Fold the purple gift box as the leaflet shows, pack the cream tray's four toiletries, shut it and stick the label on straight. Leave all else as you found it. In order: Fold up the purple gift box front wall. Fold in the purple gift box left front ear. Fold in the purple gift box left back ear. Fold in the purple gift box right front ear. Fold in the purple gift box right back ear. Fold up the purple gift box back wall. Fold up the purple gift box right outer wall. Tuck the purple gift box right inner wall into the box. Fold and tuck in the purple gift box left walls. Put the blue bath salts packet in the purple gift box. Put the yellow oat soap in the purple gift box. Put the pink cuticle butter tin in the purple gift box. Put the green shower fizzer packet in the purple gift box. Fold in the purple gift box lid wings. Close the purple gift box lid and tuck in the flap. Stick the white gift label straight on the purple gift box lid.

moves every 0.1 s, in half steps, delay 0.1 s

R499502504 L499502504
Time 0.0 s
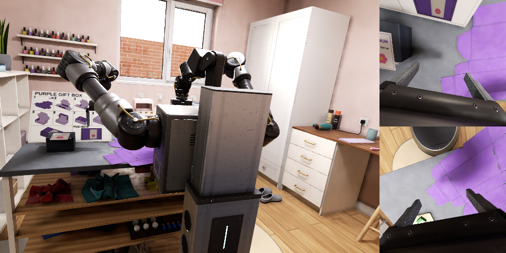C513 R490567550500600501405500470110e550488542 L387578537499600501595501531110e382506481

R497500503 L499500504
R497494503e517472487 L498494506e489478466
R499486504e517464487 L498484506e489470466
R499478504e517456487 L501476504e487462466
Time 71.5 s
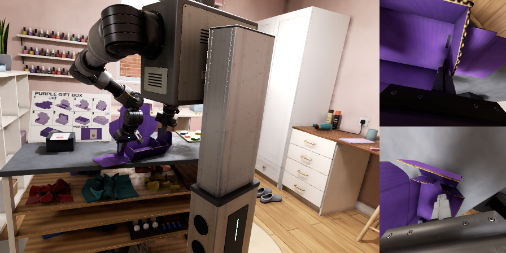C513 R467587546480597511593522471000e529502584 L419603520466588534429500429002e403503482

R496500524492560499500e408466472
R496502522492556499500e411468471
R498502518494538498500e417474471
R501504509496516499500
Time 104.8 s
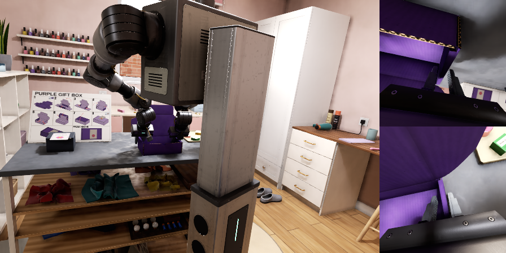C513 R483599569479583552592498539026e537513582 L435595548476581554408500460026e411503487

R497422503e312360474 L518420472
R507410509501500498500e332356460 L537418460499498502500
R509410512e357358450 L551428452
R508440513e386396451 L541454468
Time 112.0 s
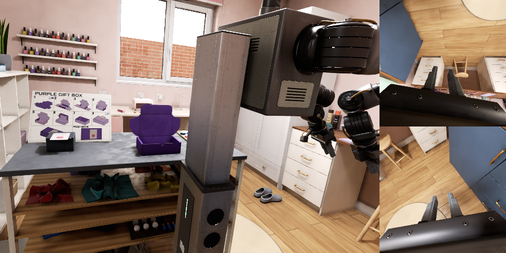C513 R680574437556583501502500400026e674477421 L666574485559581504496498600026e627492545

B568500501
B568500501
B566500501
B564500500
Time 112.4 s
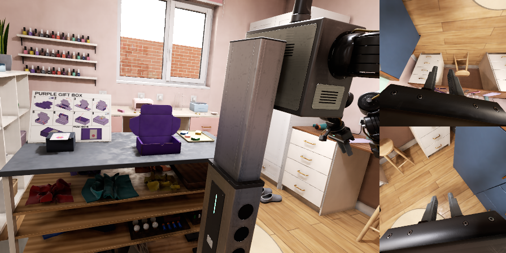C513 R709573451557582500502499400026e707477438 L695573499559581503496499600026e661491559

R505510493 B560500500
B553500500
B545500500
B537500500
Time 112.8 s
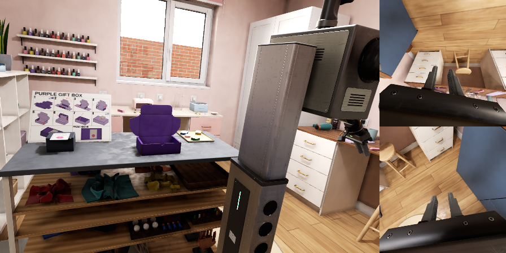C513 R732575457556583501502499400026e725477444 L717574504558581504496499600026e678491565

B527500501
B518500500
hold
B501500506
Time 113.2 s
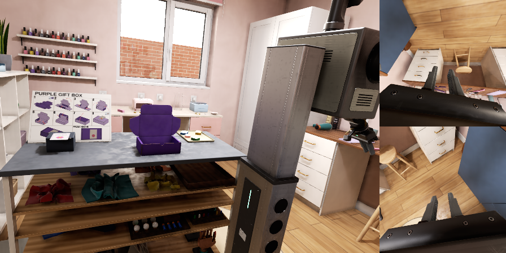C513 R741574461556583501502499400026e737477448 L727574509558581503496499600026e690491570

R488498504500498500500 B499500517
B500500528
R497502509 L502506511 B500500538
B500500547
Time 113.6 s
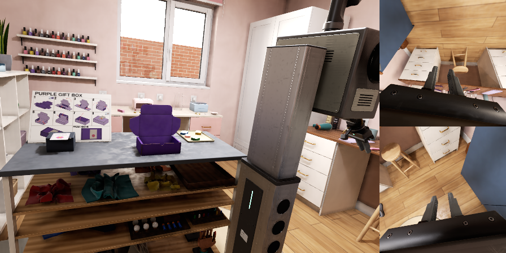C513 R740574468557582504508500400026e738477453 L723573515559581507490499600026e687491573

R500504506 B500500555
B500500563
R492500506 B499500569
L497504508 B499500573
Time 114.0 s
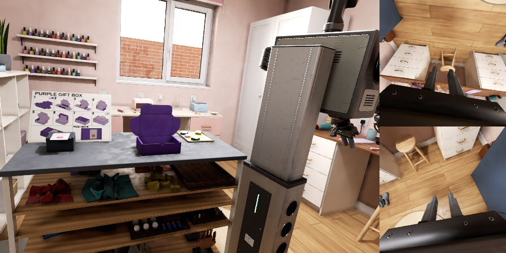C513 R740574491555582514525500403026e740477475 L715574534556581517473499596026e670491585

B500500578
B501500579
B500500581
B500500578
